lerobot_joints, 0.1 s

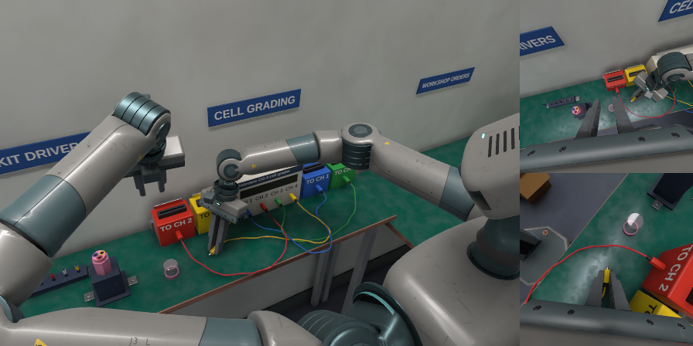R joints 88 -8 -99 66 -75 69 -48, 583 230 15, -15 27 -95, 88 47 0, 14. L joints 134 68 -106 121 -85 84 47, 556 374 312, 47 -4 -88, -10 -100 -1, 29. Torso joints 674. Camera -83 455 820, 70 -38 -61, -46 -89 3
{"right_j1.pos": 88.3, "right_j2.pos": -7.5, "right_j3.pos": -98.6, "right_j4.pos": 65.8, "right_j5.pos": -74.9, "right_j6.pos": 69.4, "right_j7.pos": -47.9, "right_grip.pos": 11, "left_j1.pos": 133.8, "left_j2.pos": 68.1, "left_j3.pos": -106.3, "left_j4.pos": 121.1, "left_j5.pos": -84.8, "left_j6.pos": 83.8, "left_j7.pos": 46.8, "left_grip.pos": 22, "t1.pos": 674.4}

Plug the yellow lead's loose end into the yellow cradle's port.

{"right_j1.pos": 88.7, "right_j2.pos": -7.4, "right_j3.pos": -98.5, "right_j4.pos": 66.3, "right_j5.pos": -74.9, "right_j6.pos": 69.2, "right_j7.pos": -46.5, "right_grip.pos": 0, "left_j1.pos": 133.8, "left_j2.pos": 68.1, "left_j3.pos": -106.3, "left_j4.pos": 121.1, "left_j5.pos": -84.8, "left_j6.pos": 83.8, "left_j7.pos": 46.8, "left_grip.pos": 22, "t1.pos": 674.4}
